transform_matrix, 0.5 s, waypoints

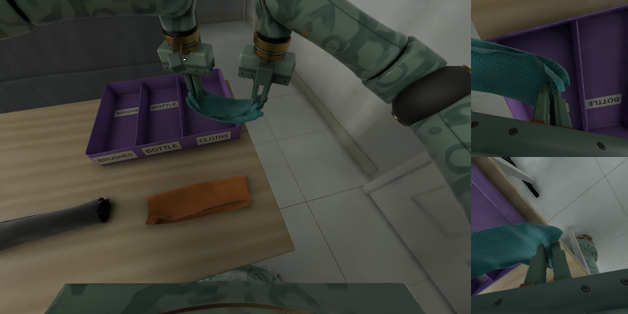R 570 -60 124, 1 7 -100, -21 -98 -7, 11. L 607 107 122, 4 -1 -100, 20 98 0, 4. Base. Head 0 57. Camera 220 0 401, 54 0 -84, 0 -100 0
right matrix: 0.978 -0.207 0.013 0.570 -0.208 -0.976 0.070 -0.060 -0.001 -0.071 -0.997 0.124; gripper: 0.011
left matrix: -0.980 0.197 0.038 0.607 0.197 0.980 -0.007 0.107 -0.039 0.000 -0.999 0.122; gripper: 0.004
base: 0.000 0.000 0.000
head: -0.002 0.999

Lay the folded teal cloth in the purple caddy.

right matrix: 0.690 -0.721 0.065 0.564 -0.722 -0.681 0.118 0.026 -0.040 -0.128 -0.991 0.122; gripper: 0.006
left matrix: -0.687 0.707 0.169 0.695 0.718 0.696 0.008 0.145 -0.112 0.126 -0.986 0.119; gripper: 0.000
head: -0.005 0.998
